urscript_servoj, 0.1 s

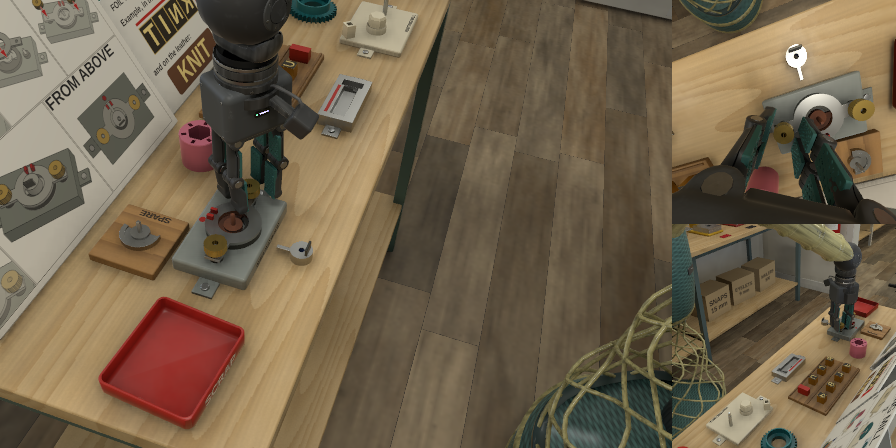R joints 130 32 32 99 -56 -57 -76, 776 -248 53, -1 0 -100, 91 41 0, 33. Torso joints 572. Camera 851 293 567, -22 -65 -73, -97 24 8
servoj([2.2748, 0.5622, 0.5577, 1.7230, -0.9710, -1.0013, -1.3183])
rq_move(180)
set_torso([0.572])

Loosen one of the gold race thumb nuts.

servoj([2.3154, 0.5003, 0.4730, 1.7244, -0.8888, -0.9427, -0.8951])
